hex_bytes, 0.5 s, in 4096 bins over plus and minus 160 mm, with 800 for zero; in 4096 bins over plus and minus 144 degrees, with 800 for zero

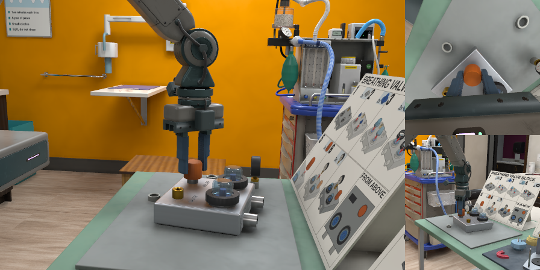R -13 208 730, 0 100 -1, 80 0 59, 35. Base. Camera 290, 1 20 98, 100 -3 0

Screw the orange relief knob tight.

7FF800800802805B50BAB800800800
